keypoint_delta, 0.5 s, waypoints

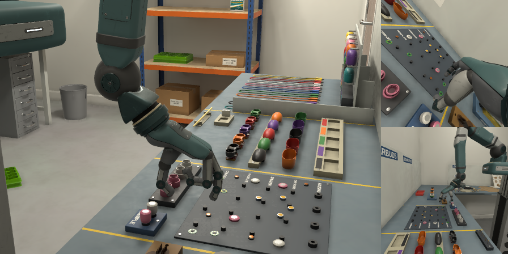R 3 368 728, 3 100 -2, 99 -3 -17, 40, tips 15 10 117, 15 87 123, 6 43 74. Camera 1227, 0 32 95, 100 -1 0

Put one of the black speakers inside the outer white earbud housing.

R545500582527498474468501500t502520490i502477485m500500500
